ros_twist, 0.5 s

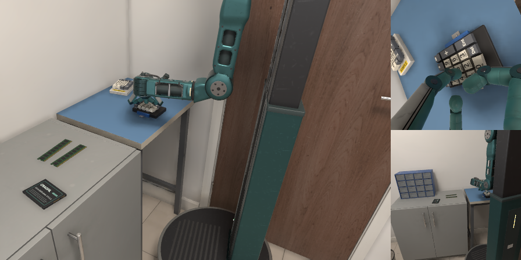R 392 -178 57, 13 -56 -82, -20 80 -57, 11, tips 0 2 153, 17 10 112, -17 10 112. Base. Camera 42 939 632, 10 -85 -52, -98 -17 9

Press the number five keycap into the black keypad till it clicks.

twist: {linear: {x: -0.014, y: 0.056, z: 0.135}, angular: {x: 0.00, y: 0.00, z: 0.00}}
gripper: {position: 0.010}
thumb: {thumb_x: 0.000, thumb_y: -0.004, thumb_z: 0.000}
index: {index_x: 0.000, index_y: 0.000, index_z: 0.000}
middle: {middle_x: 0.000, middle_y: 0.000, middle_z: 0.000}
cmd_vel: {linear: {x: 0.000, y: 0.000}, angular: {z: 0.000}}
